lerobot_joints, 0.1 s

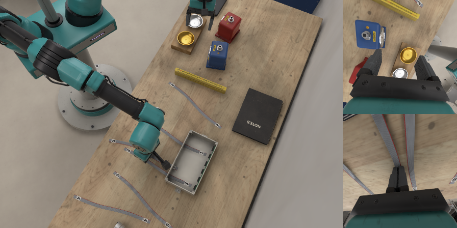R joints -17 69 51 -21 67 9, 809 -52 12, -1 0 -100, 30 -95 0, 1. L joints 13 17 104 4 45 -70, 552 415 173, 24 -32 -91, -79 -61 1, 80. Camera 1109 -176 1144, -30 24 -92, 63 78 0
{"right_j1.pos": -16.6, "right_j2.pos": 69.4, "right_j3.pos": 51.3, "right_j4.pos": -20.9, "right_j5.pos": 67.0, "right_j6.pos": 8.6, "right_grip.pos": 1, "left_j1.pos": 12.8, "left_j2.pos": 17.3, "left_j3.pos": 103.6, "left_j4.pos": 3.6, "left_j5.pos": 45.4, "left_j6.pos": -69.7, "left_grip.pos": 85}

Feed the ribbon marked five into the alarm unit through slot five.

{"right_j1.pos": -16.6, "right_j2.pos": 69.5, "right_j3.pos": 51.2, "right_j4.pos": -20.9, "right_j5.pos": 67.0, "right_j6.pos": 8.6, "right_grip.pos": 4, "left_j1.pos": 12.8, "left_j2.pos": 17.3, "left_j3.pos": 103.6, "left_j4.pos": 3.6, "left_j5.pos": 45.4, "left_j6.pos": -69.7, "left_grip.pos": 85}
